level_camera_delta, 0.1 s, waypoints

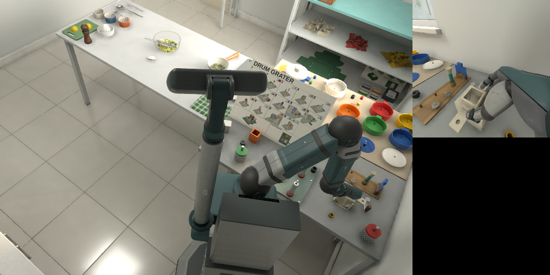R 737 1183 691, 31 78 55, 87 0 -49, 41, tips 15 9 125, 15 85 126, 6 43 74. Base. Camera 2150, 6 78 63, 100 -7 0

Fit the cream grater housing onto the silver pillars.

R521509506498498499501t500500500i500500500m500500500 B500500500
